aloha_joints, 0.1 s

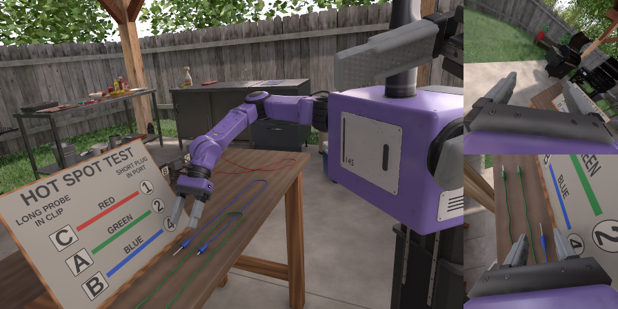R joints 95 70 74 115 73 44 -8, 547 -202 75, 48 45 -75, 69 -72 0, 51. L joints 155 105 78 124 64 78 16, 449 428 472, 97 -12 -21, -3 -93 37, 94. Torso joints 762. Base. Camera 596 587 515, -24 -92 -32, -96 28 -9
[2.710, 1.833, 1.356, 2.159, 1.114, 1.358, 0.288, 1.00, 1.654, 1.220, 1.287, 2.012, 1.268, 0.760, -0.141, 0.55, 0.762, 0.000, 0.000, 0.000]

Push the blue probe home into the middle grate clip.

[2.710, 1.833, 1.355, 2.159, 1.114, 1.358, 0.288, 1.00, 1.612, 1.204, 1.265, 1.981, 1.283, 0.705, -0.166, 0.30, 0.762, 0.000, 0.000, 0.000]
